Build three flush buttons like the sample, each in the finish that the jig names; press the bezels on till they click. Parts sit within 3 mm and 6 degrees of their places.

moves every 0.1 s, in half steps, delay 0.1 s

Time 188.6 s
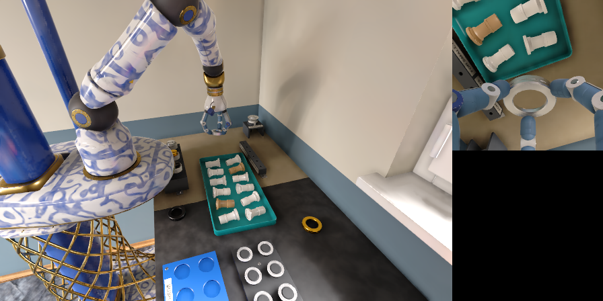C532 R488602455501600500423501564047t500471644i528518645m473517646e476493388

R369502518e464468538
R372504520e465474545
R377508520e466480550
R379512519e468486556
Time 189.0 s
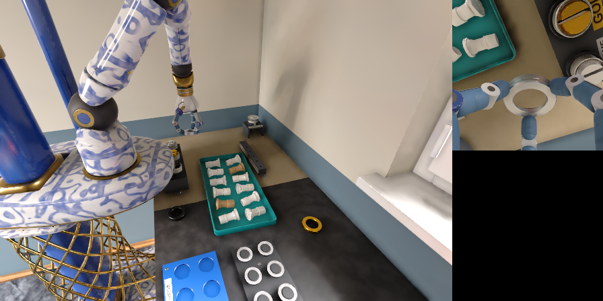C532 R460602459501600500423501564047t500471644i529517645m474517646e467485397

R396520516e476496557
R428532511e491508556
R459532507e499512542
R485518504502500501500e503508521
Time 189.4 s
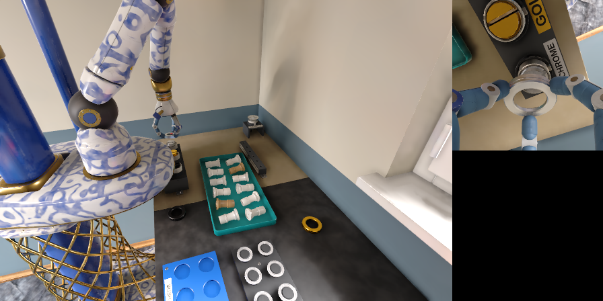C532 R441608462501600500423501564047t500471644i530517645m474518646e461484410

R496508500e504504506
Re502502501
hold
hold
R501498498508500502500
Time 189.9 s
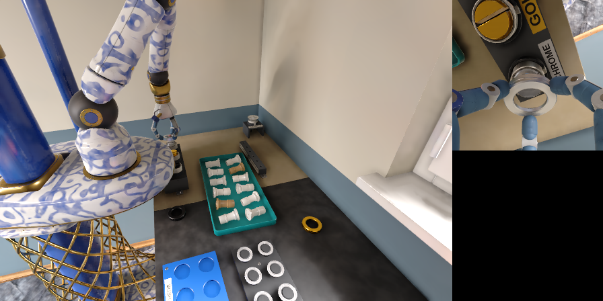C532 R440609462501600501423500564047t500471644i530517646m474518646e461485412

R503498495517500502500
R502498492524500501500i455470464m543474463
R500500491524500501500
R499500493518500500500
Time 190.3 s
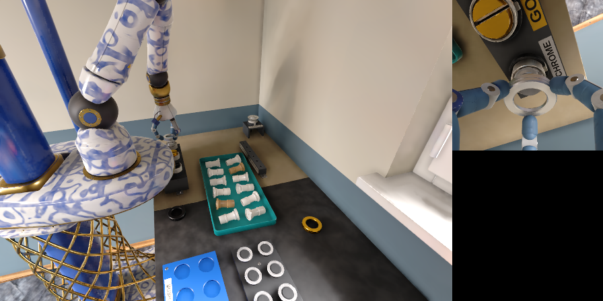C532 R440609462500599512423493564047t500471644i530517646m474518646e458481408

R500498496509500500500
hold
R500500500
hold
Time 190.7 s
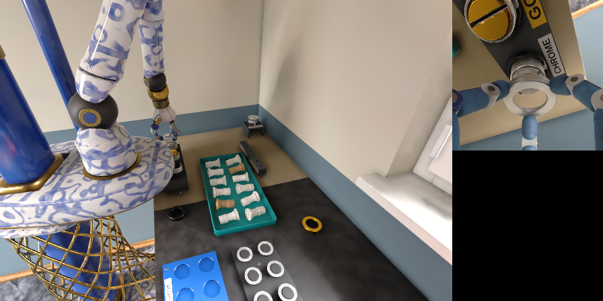C532 R440609461500598521423487563047t500471645i530517645m474517646e453478407

hold
R500512500
R502522501502500501500t501536481i454471464m542474463
R502516501
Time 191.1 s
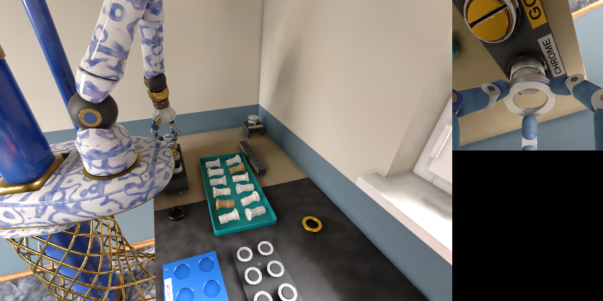C532 R440610461500598521423487563047t500471645i530517645m474517646e453478408

hold
Ri454470462
hold
hold
